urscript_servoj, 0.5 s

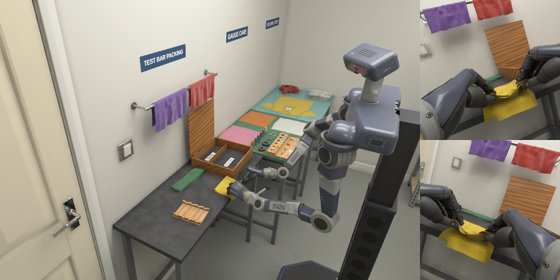R joints 34 47 -129 66 109 51 -17, 547 -35 839, 58 46 -67, 75 1 66, 0, tips 15 42 125, 21 53 126, 3 49 124, -13 47 121, -27 49 109. L joints -39 0 29 67 141 -18 -124, 547 58 840, 59 -45 -68, -76 0 -65, 0, tips 15 -41 125, 21 -52 126, 8 -52 126, -12 -47 121, -28 -49 110. Torso joints 677. Base. Camera 14 1210 1831, 45 -75 -48, -86 -52 1
servoj([0.5933, 0.8195, -2.2578, 1.1440, 1.9091, 0.8913, -0.2928]) # right
rq_move(255) # right
set_thumb([0.015, 0.042, 0.125]) # right
set_index([0.021, 0.053, 0.126]) # right
set_middle([0.003, 0.049, 0.124]) # right
set_ring([-0.013, 0.047, 0.121]) # right
set_little([-0.027, 0.049, 0.109]) # right
servoj([-0.6834, 0.0047, 0.5111, 1.1748, 2.4642, -0.3067, -2.1674]) # left
rq_move(255) # left
set_thumb([0.015, -0.041, 0.125]) # left
set_index([0.021, -0.052, 0.126]) # left
set_middle([0.008, -0.052, 0.126]) # left
set_ring([-0.012, -0.047, 0.121]) # left
set_little([-0.028, -0.049, 0.110]) # left
set_torso([0.677])
set_base([0.000, 0.000, 0.0000])

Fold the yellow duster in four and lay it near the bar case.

servoj([0.5957, 0.7294, -2.2459, 1.0433, 1.7557, 0.9602, -0.2309]) # right
set_thumb([0.020, 0.082, 0.102]) # right
set_index([0.019, 0.029, 0.114]) # right
set_middle([0.005, 0.040, 0.119]) # right
servoj([-0.6944, 0.0015, 0.5106, 1.0703, 2.7291, -0.4559, -2.4598]) # left
set_thumb([0.020, -0.082, 0.102]) # left
set_index([0.019, -0.028, 0.114]) # left
set_middle([0.005, -0.040, 0.119]) # left
set_base([0.000, 0.000, 0.0001])
